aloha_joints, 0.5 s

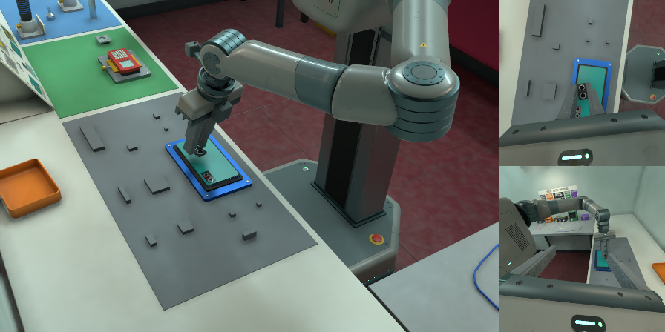R joints 50 34 -15 117 -61 89 -10, 468 -100 342, -21 91 -37, 96 11 -27, 128. L joints 80 53 -89 118 -95 68 -9, 546 188 57, 9 -32 -94, -96 -27 0, 22. Torso joints 660. Base. Camera 934 1023 754, -41 -66 -63, -86 50 4
[1.397, 0.928, -1.547, 2.068, -1.666, 1.180, -0.163, 0.17, 0.880, 0.588, -0.261, 2.042, -1.067, 1.546, -0.171, 1.00, 0.660, 0.000, 0.000, 0.000]

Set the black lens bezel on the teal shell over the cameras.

[1.364, 1.014, -1.536, 1.936, -1.506, 1.205, -0.693, 0.16, 0.880, 0.588, -0.261, 2.041, -1.067, 1.546, -0.172, 1.00, 0.660, 0.000, 0.000, 0.000]
